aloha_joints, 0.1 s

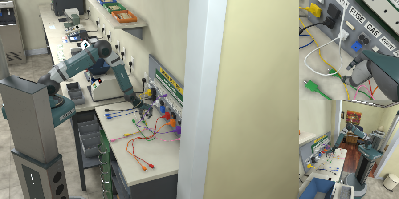R joints 34 57 104 -18 6, 546 -301 873, 4 5 -100, 78 -63 0, 12, tips 16 28 124, 15 66 125, 7 43 74. Torso joints 769. Base. Camera -946 -1194 2007, 75 44 -50, 50 -86 0
[0.587, 1.001, 1.812, -0.321, 0.112, 0.13, 0.016, 0.028, 0.124, 0.015, 0.066, 0.125, 0.007, 0.043, 0.074, 0.769, 0.000, 0.000, 0.000]

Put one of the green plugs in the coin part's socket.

[0.575, 1.031, 1.800, -0.338, 0.115, 0.14, 0.016, 0.027, 0.124, 0.015, 0.067, 0.125, 0.007, 0.043, 0.073, 0.769, 0.000, 0.000, 0.000]
